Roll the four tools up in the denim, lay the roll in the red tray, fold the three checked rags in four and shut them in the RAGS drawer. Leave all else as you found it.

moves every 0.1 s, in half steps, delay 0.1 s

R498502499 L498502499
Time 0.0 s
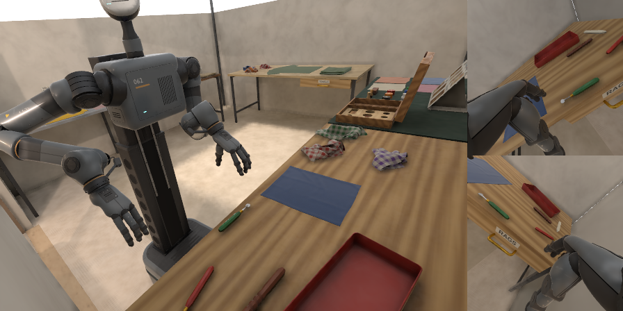C528 R409617375499600500580501440096t517487622i529606624m506607625r482607621e307551418 L484611436500600501420500561096t517513622i529394623m506393625r482393621e442605526

E509498
E533494
E566488
R499504497 E599482
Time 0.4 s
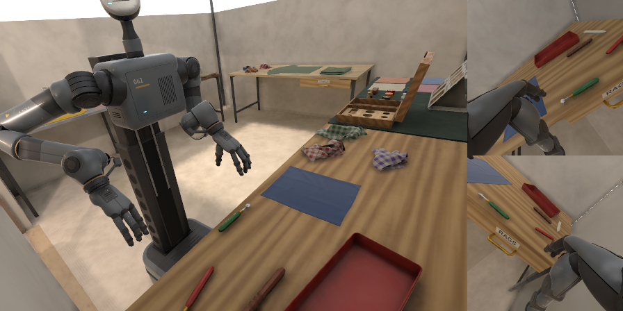C528 R409617375499600500580501440096t517487622i529606624m506607625r482607621e307551418 L484611436500600501420500561096t517513622i529394623m506393625r482393621e442605526

L499502497 E623477
E632475
E626476
E605481
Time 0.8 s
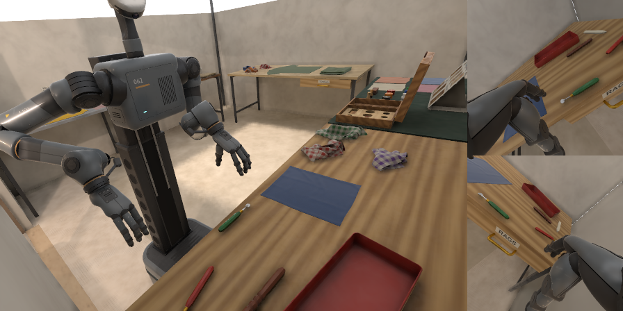C528 R409618375499600500580501440096t517487622i529606624m506607625r482607621e307551418 L484612436500600501420500561096t517513622i529394623m506393625r482393621e442605526

E571487
hold
hold
hold
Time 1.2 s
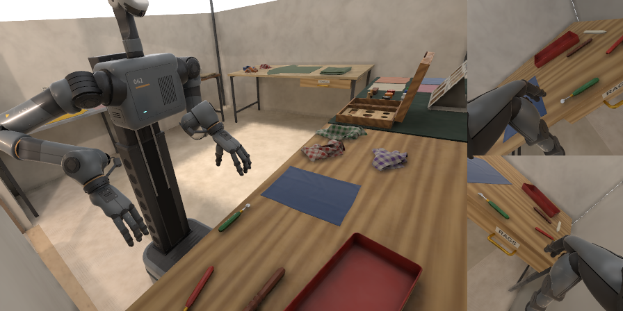C528 R409618375499600500580501440096t517487622i529606624m506607625r482607621e307551418 L484611436500600501420500561096t517513622i529394623m506393625r482393621e442605526

hold
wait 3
B500500503
B500500512
B500500524
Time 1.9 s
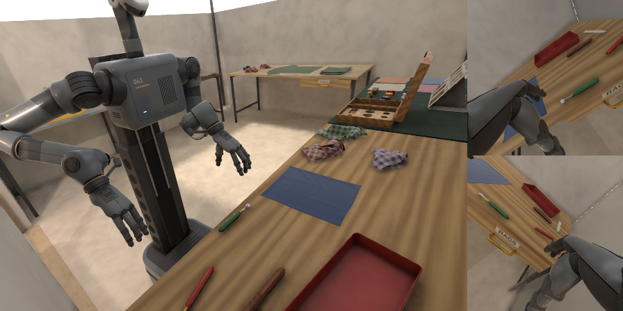C528 R409618375499600500580501440096t517487622i529606624m506607625r482607621e307551418 L484611436500600501420500561096t517513622i529394623m506393625r482393621e442605526

R502502499 L500502500 B500500537
B500500547
B500500556
L500502500 B500500563
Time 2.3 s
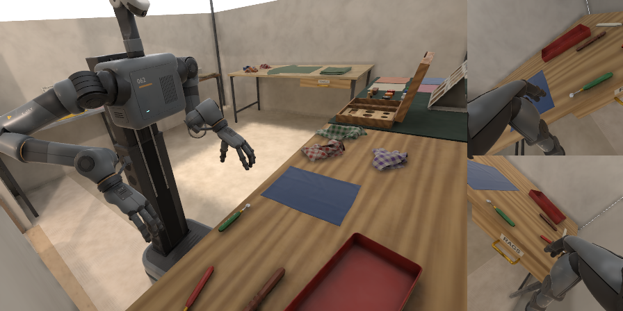C528 R422617377499600500585501448096t517487622i529606624m506607625r482607621e315551410 L490611445500600501415500552096t517513622i529394623m506393625r482393621e439605531

L500502500 B500500570
B500500575
R502502500 B500500578
L500502500 B500500579
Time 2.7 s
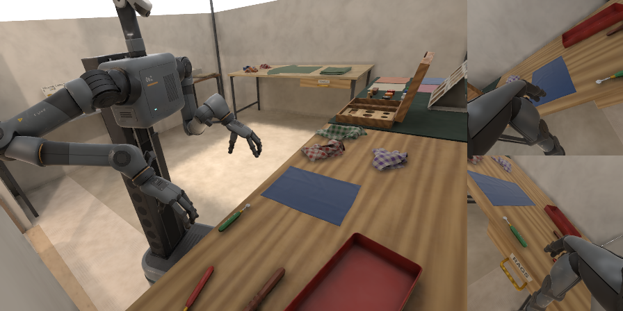C528 R445617386499600500594501466096t517487622i529606624m506607625r482607621e334551396 L498611466500600501406500534096t517513622i529394623m506393625r482393621e432605540

B500500579
B500500577
B500500572
B500500566
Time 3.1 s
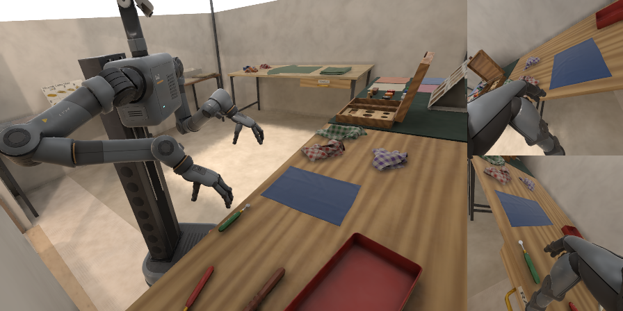C528 R470617401499600500599501489096t517487622i529606624m506607625r482607621e360552385 L503611492500600501401500511096t517513622i529394623m506393625r482393621e421605548

R499504498 B500500558
R496502499 B500500549
L496500500 B500500539
B500500528
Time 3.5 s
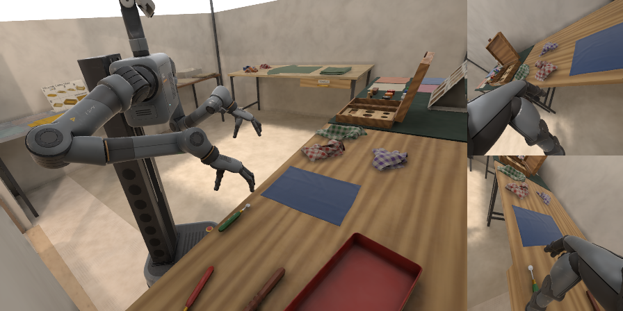C528 R487618416499600500600501507096t517487622i529606623m506607625r482607621e381552381 L503612511499600501400499493096t517513622i529394623m506393625r482393621e411605552

R496502498 L497502496 B500500517
R497502496 L498502495 B501500506
R497502496 B508500500
B520500498
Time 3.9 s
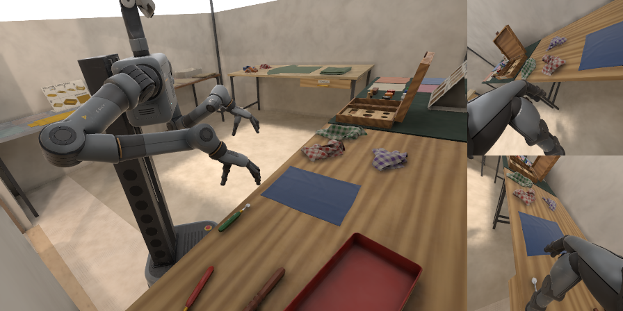C528 R491618422499600499599501513096t517487622i529606623m506607625r482607621e387551380 L501612517500600501401500487096t517513622i529394623m506393625r482393621e408605553

B533500499
B544500499
B553500500
B559500500
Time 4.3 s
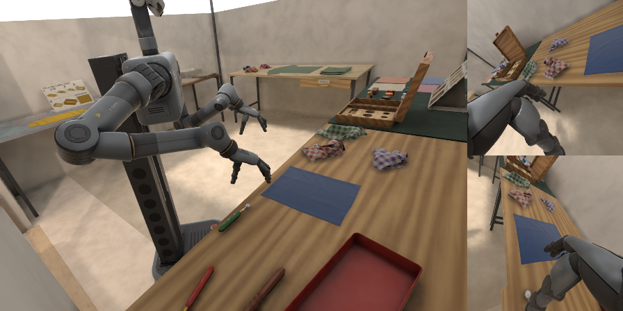C528 R503617423499600500599501513096t517487622i529606623m506607625r482607621e400551382 L513611518500600501401500488096t517513622i529394623m506393625r482393621e421605554

B563500500
B564500499
B563500499
B559500500
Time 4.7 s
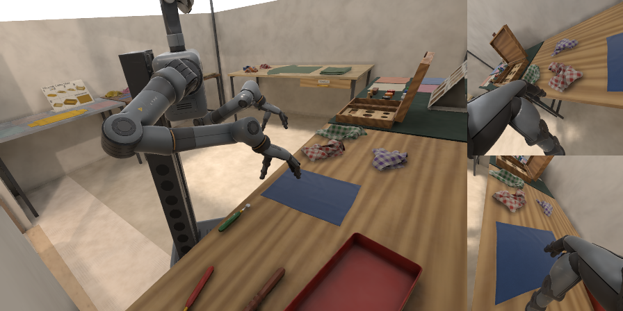C528 R530618426499600500599501513096t517487622i529606623m506607625r482607621e426551385 L540612522500600501401500488096t517513622i529394623m506393625r482393621e447605557

B553500500
B544500500
L494498499 B534500500
B522500500
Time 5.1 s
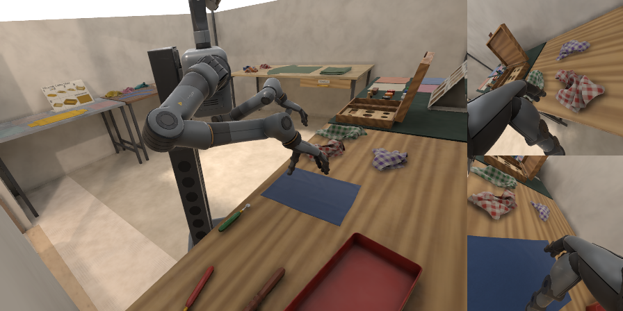C528 R553618429499600500599501513096t517487622i529606623m506607625r482607621e449551388 L564612525499600501401499488096t517513622i529394623m506393625r482393621e470605560

hold
B501500495
B499500485
B500500472
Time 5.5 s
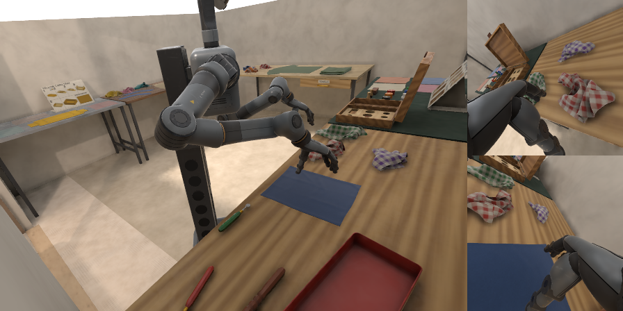C528 R559618430499600500599501512096t517487622i529606623m506607625r482607621e454551389 L570612525499600501401499488096t517513622i529394623m506393625r482393621e476605561

R501502498 B500500460
R502504496 L502504496 B500500451
R497502497 B500500442
B500500435
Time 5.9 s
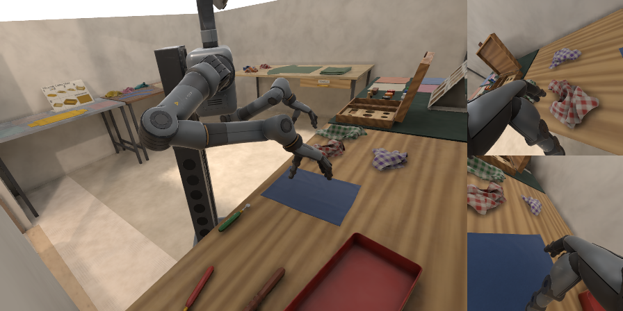C528 R550618419499600500600501501096t517487622i529606623m506607625r482607621e442551390 L571612513499600501400499499096t517513622i529394623m506393625r482393621e482605559

L496500499 B500500429
B500500425
R498502500 B500500422
B500500420
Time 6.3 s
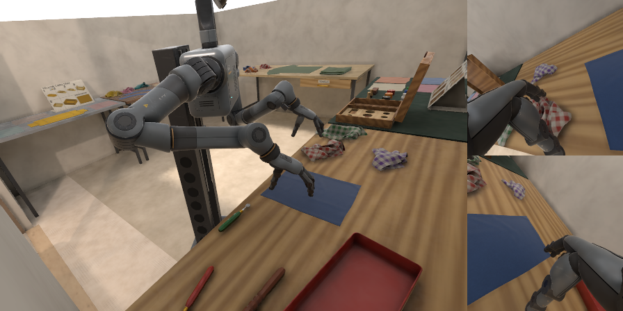C528 R532618405499600500599501484096t517487622i529606623m506607625r482607621e418551397 L570612493500600501401500517096t517513622i529394623m506393625r482393621e492605553

B500500421
B500500423
B500500429
B500500435
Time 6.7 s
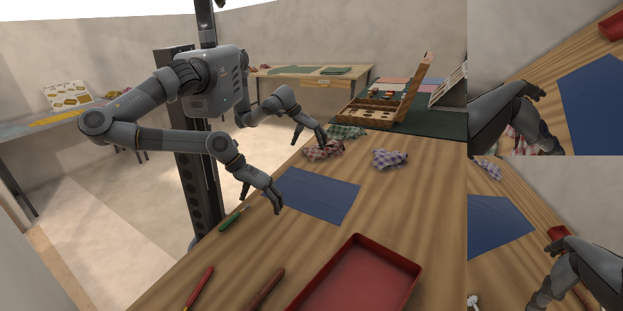C528 R503618390499600500591501458096t517487622i529606623m506607625r482607621e393551410 L563612465500600501409500542096t517513622i529394623m506393625r482393621e503605545

B500500442
R502502500 B500500451
B500500461
R502502501 B500500472
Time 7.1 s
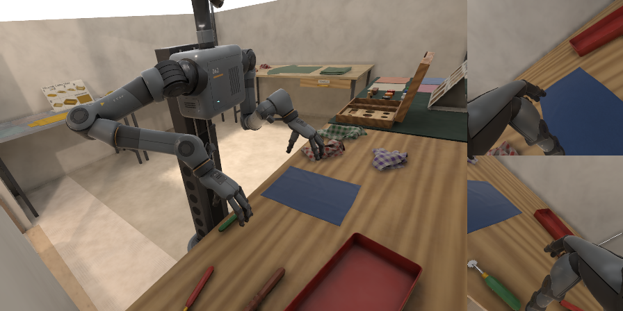C528 R482618384499600500582501443096t517487622i529606623m506607625r482607621e377551424 L554612448500600501418500557096t517513622i529394623m506393625r482393621e509605537

L502502501 B500500484
R503502501 L503502503
hold
hold
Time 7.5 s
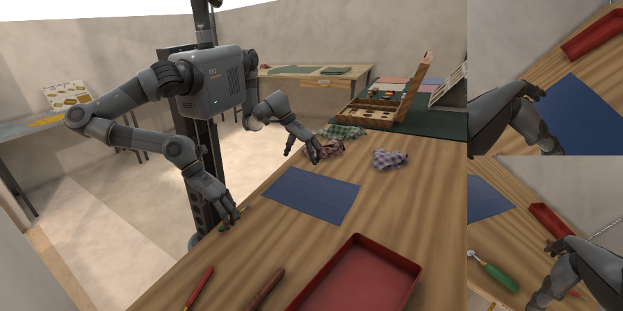C528 R475618383499600500579501438096t517487622i529606623m506607625r482607621e373551429 L550611443500600501422500562096t517513622i529394623m506393625r482393621e511605534

hold
hold
hold
E488503
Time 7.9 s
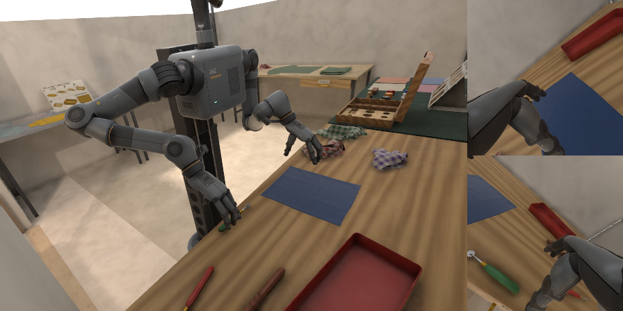C528 R475618384499600500579501438096t517487622i529606623m506607625r482607621e373551428 L551612443500600501421500562096t517513622i529394623m506393625r482393621e511605534

E461510
E428518
E403524
E397526
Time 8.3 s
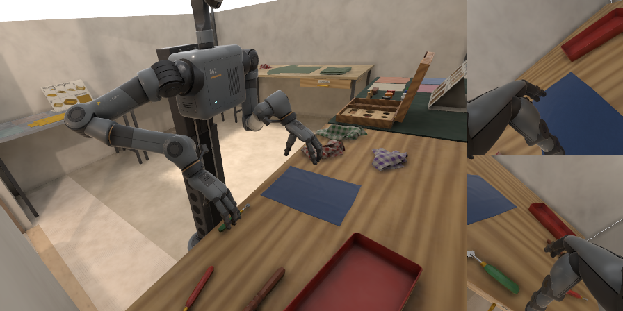C528 R475618384499600500579501438096t517487622i529606623m506607625r482607621e373551428 L551612443500600501421500562096t517513622i529394623m506393625r482393621e511605534

E411522
E443514
hold
hold
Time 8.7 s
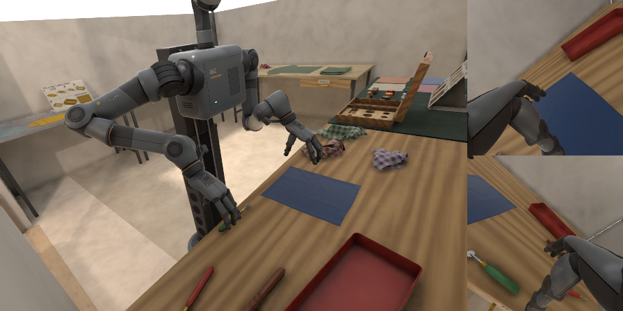C528 R475618384499600500579501438096t517487622i529606623m506607625r482607621e373551428 L551612443500600501421500562096t517513622i529394623m506393625r482393621e511605534

hold
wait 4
Rm500493500r500499500
Rm500467495r502480501
Rm500445474r504449488
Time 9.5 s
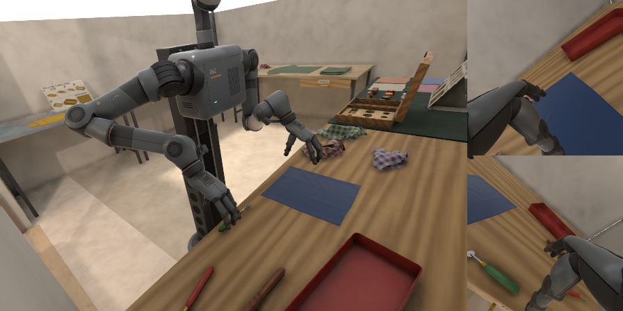C528 R475618384499600500579501438096t517487622i529606623m506605625r482607621e373551428 L551612443500600501421500562096t517513622i529394623m506393625r482393621e511605534

Ri500499500m500449458r505438458
Rm500473462r503459448
Rm500492479r500486461
Rm500497492
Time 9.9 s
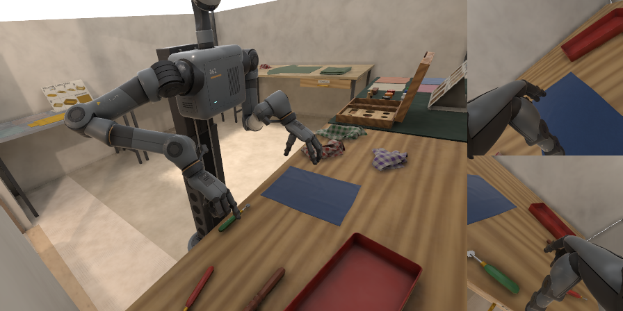C528 R475618384499600500579501438072t517487622i529605624m506546586r487541583e373551428 L551612443500600501421500562096t517513622i529394623m506393625r482393621e511605534

Rm500499494r500500495
Rm500500496
L505506504
L516518516502500501500
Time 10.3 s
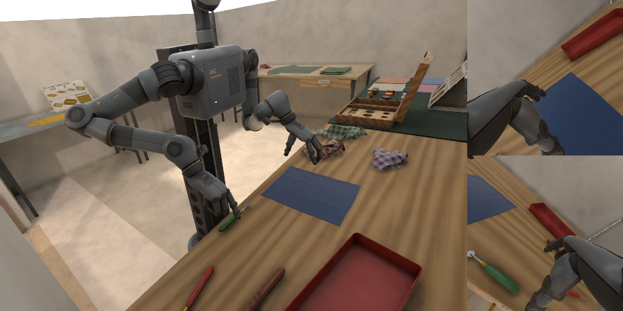C528 R475618384499600500579501438071t517487622i529605624m506544575r487540567e373551428 L551612443500600501421500562096t517513622i529394623m506393625r482393621e511605534

L530532533502502504500e513500537
L543542552503502505500e522500558
L557548569503502505500e525496573
L565548584502504504500e526488587
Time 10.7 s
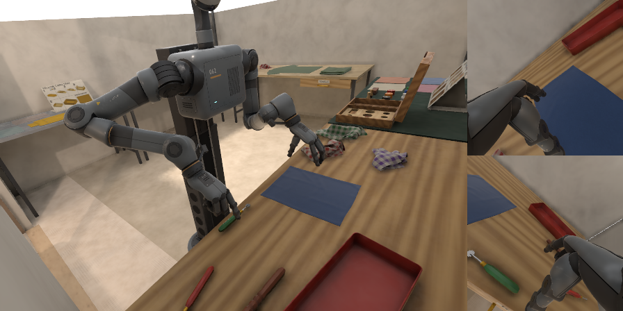C528 R475618383499600500579501438071t517487622i529605624m506544575r487540567e373551428 L556617450498600502422497563096t517513622i529394623m506393625r482393621e513605542

L569540595500504503500e528480600
L568530602500506503500e530468607
L565514602499508502500e532456608
L561498598498508499500e532446605
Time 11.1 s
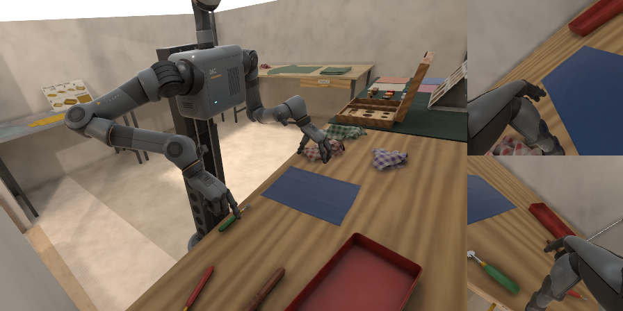C528 R475618384499600500579501438071t517487622i529605624m506544575r487540567e373551428 L571626470495600503425494565096t517513622i529394623m506393625r482393621e519601563

L551484588498510496500e532438598
L540472573498514496500e530434588
L530466557498514496500e527432573
L520464541498514496500e525436560
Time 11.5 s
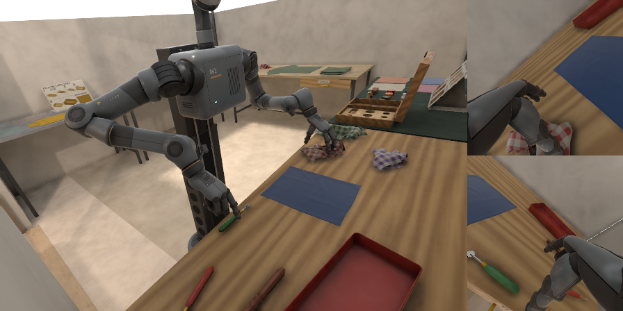C528 R475618384499600500579501438071t517487622i529605624m506544575r487540567e373551428 L582622489497600502430496572096t517513622i529394623m506393625r482393621e526588584

L512468529497512497500e521444546
L507476519497510497500e516454534
L502484510498508499500e512468520
L500492503
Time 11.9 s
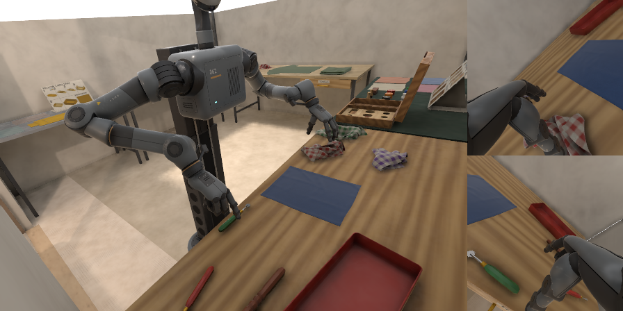C528 R475618384499600500579501438071t517487622i529605624m506544575r487540567e373551428 L585615496500600500437500578096t517513622i529394623m506393625r482393621e530575595

L502498501
hold
hold
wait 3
L498504499
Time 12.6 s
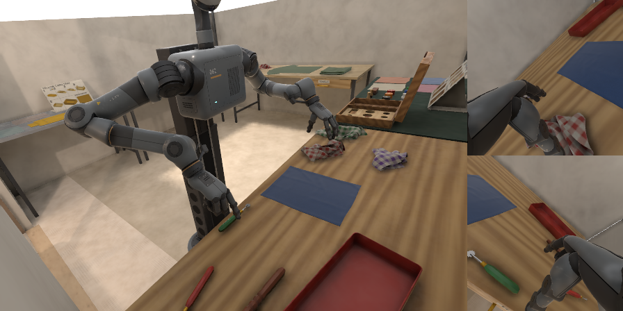C528 R475618384499600500579501438071t517487622i529605624m506544575r487540567e373551428 L586613496500600500439500579096t517513622i529394623m506393625r482393621e531574596

hold
L500504500
hold
hold
R502504486500508500500t500502501i499494502
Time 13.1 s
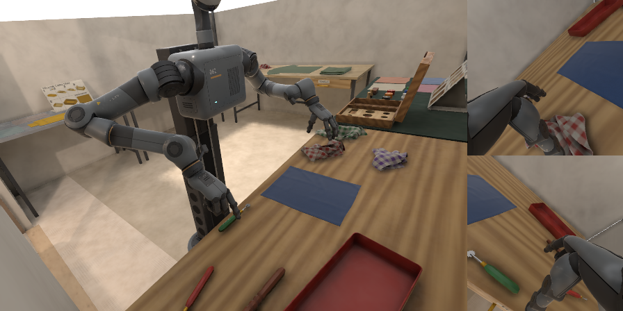C528 R475618384499600500579501438071t517487622i529605624m506544575r487540567e373551428 L586614496500600500439500579096t517513622i529394623m506393625r482393621e531574596

R505508470500516500500t500507502i499487502
R509510452500524500500t500511502i499485499
R510512438500530500500t500511501i499489497
R511514434500532500500t500511498i499491490
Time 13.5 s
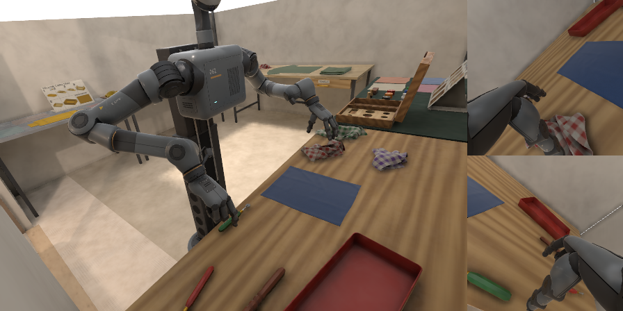C528 R476619376499600501570501428055t517496624i527590624m506544575r487540567e376556426 L585614496500600500439500579096t517513622i529394623m506393625r482393621e531574595

R511512434500534500500t500510493i499489486
R511512434498534499500t500511487i499489488
R511512434498534499500t500511486i500495494
R510512432500534500500t500510490i500497498
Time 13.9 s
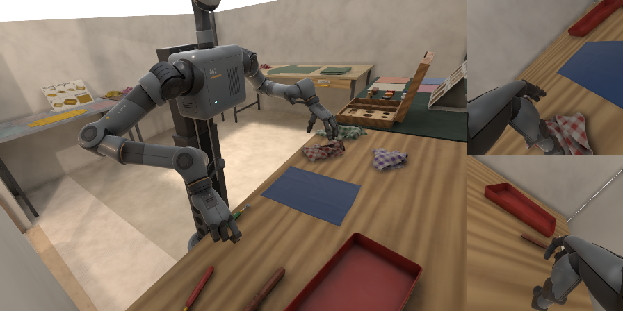C528 R479621363499600501552501415035t517509617i527577611m506544575r487540567e383565420 L586614496500600500439500579096t517513622i529394623m506393625r482393621e531574596

R510514432500534500500t500503496i500497500
R511514434500532500500t500503499i500498500
R511512434498532499500t500502499i500498499
R511512434497534500500t501506499i500496498m500500498r500500498e551522467
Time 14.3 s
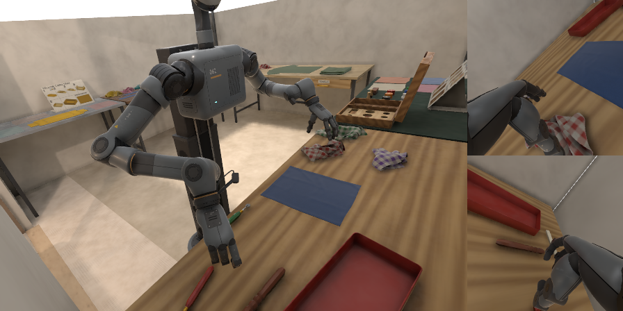C528 R481624347500600501526501404025t517517608i526573609m506544575r487540567e393573414 L586614496500600500439500579096t517513622i529394623m506393625r482393621e531574596

R511512434499534502500t500501500i500499500m500500499r500500499
R511514434500534500500i500501501m500500501r500500501
R511514434500534500500m500500501r500500501
R511512434498534499500
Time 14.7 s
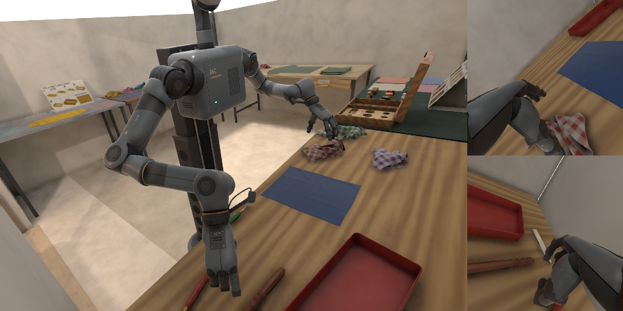C528 R484627332500600501501501400022t517519608i526572609m506544575r487540567e405578407 L586614496500600500439500579096t517513622i529394623m506393625r482393621e531574596

R511512434497534500500
R511514434499534502500
R511512434500532500500
R511514434500532500500
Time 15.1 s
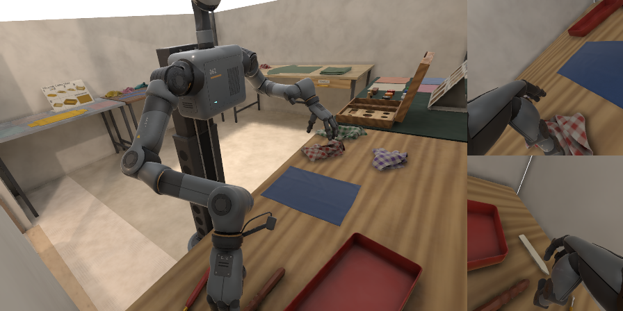C528 R486629318500600501475501403023t517519608i526573609m506544575r487540567e420581401 L586614496500600500439500579096t517513622i529394623m506393625r482393621e531574596

R511514434497534500500
R511514434497534500500
R512514437500532500500
R510510448500526500500
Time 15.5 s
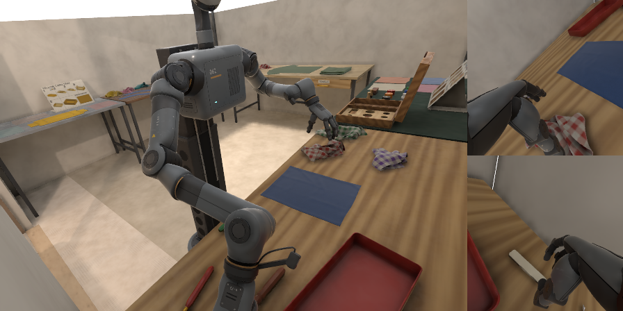C528 R488632303500600501452501412023t517519608i526573609m506544575r487540567e439579395 L586614496500600500439500579096t517513622i529394623m506393625r482393621e531574596

R505508463497518500500
R501504480497510500500
hold
R500502500
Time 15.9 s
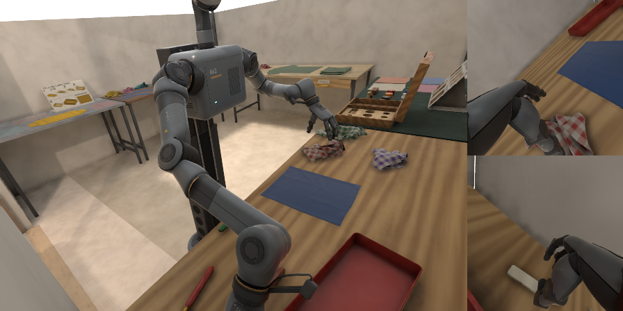C528 R490632296500600500442500419023t517519608i526573609m506544575r487540567e452574391 L586614496500600500439500579096t517513622i529394623m506393625r482393621e531574596

hold
R499504502
R496508507
R493512518
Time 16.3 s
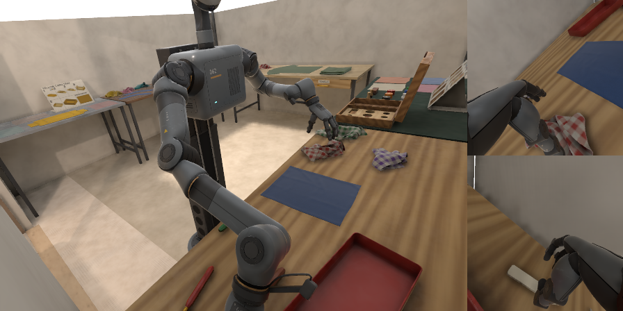C528 R490633297500600500442500419023t517519608i526573609m506544575r487540567e452574391 L586614496500600500439500579096t517513622i529394623m506393625r482393621e531574596

R491518526
R488524529
R492526519
R496526507500498500500
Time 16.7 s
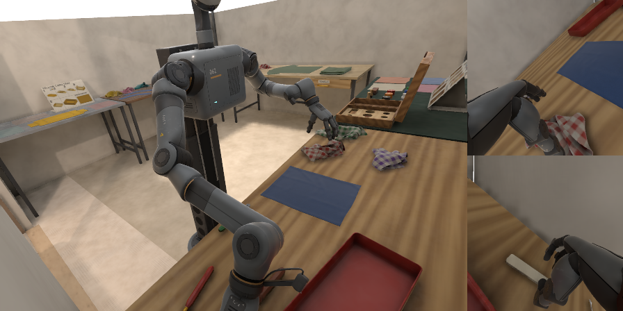C528 R488636302500600500442500419023t517519608i526573609m506544575r487540567e447578394 L586614496500600500439500579096t517513622i529394623m506393625r482393621e531574596

R500524503
R500524503
R500522500
R500522500
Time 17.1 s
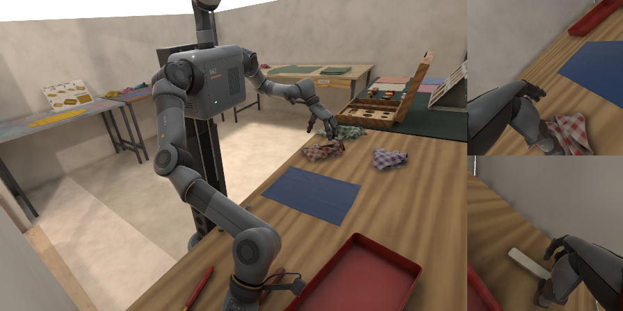C528 R487642303500600500443500418023t517519608i526573609m506544575r487540567e447579395 L586614496500600500439500579096t517513622i529394623m506393625r482393621e531574596

R500518500
R500512500
R500506500
hold
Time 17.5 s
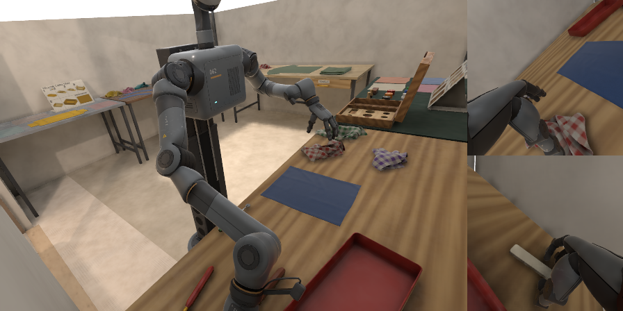C528 R487644303500600500443500418023t517519608i526573609m506544575r487540567e448580395 L586614496500600500439500579096t517513622i529394623m506393625r482393621e531574596

R500502500
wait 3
R500502500
hold
hold
R500506500
R500508500
R500508500
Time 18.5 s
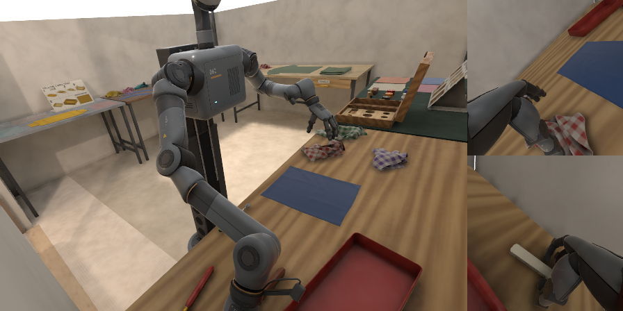C528 R487645303500600500443500418023t517519608i526573609m506544575r487540567e449580395 L586614496500600500439500579096t517513622i529394623m506393625r482393621e531574596

R500506500
R500506500
Rt500501500
hold
Ri500501500
Rt500503500i500498500
Rt500505500i500495500
hold
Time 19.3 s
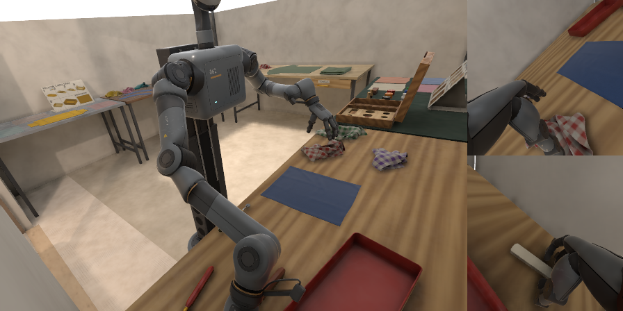C528 R487645303500600499443500418021t517521607i526572609m506544575r487540567e449580396 L586614496500600500439500579096t517513622i529394623m506393625r482393621e531574595

Ri500495500
Rt500502500i500495500
Rt500502500
Rt500503500i500496500
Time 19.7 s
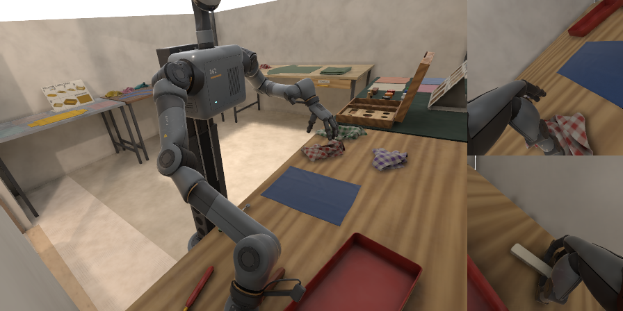C528 R487646303500600500443500418014t517525607i526565609m506544575r487540567e449580396 L586614496500600500439500579096t517513622i529394623m506393625r482393621e531574596

Rt500503500i500496500
Rt500504500i500496500
Rt500499500i500499500
Rt500502499i500498499m500500498r500500498
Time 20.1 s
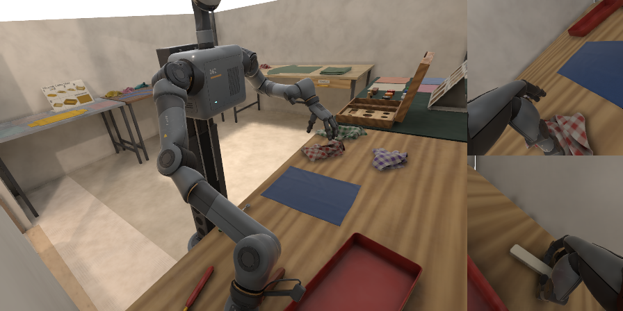C528 R487645303500600500443500418010t517527607i525562609m506544575r487540567e449580396 L586614496500600500439500579096t517513622i529394623m506393625r482393621e531574596

Rt501504499i500496498m500500497r500500497
Rm500500497r500500497
Rt501505499i500495498m500500497r500500497
Rm500500497r500500497
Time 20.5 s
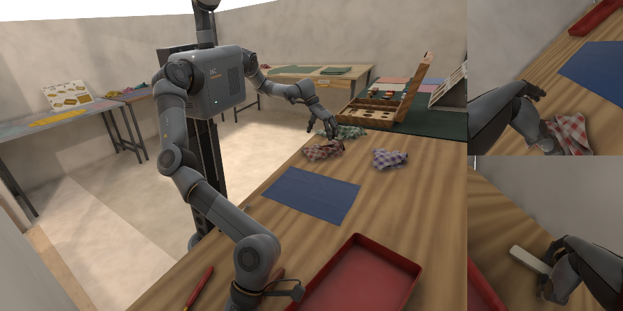C528 R487646303500600500443500418009t517528607i525562608m506544572r487540564e449580396 L586614496500600500439500579096t517513622i529394623m506393625r482393621e531574596

Rm500500497r500500497
Rm500500497r500500497
hold
R500502500m500500497r500501497
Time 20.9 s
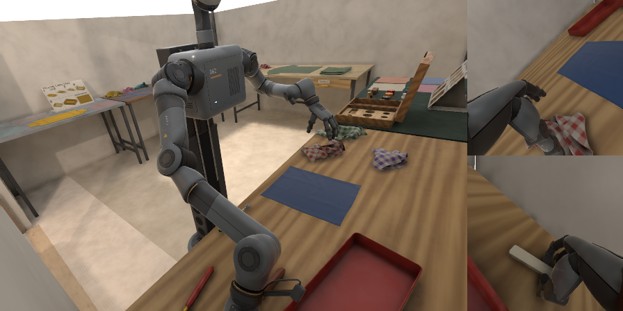C528 R487646303500600500443500418008t517528607i525562608m506544568r487540560e449580396 L586614496500600500439500579096t517513622i529394623m506393625r482393621e531574596

R500496500
R500490500m500500497
R500484500i500494498r500501499
R500482500
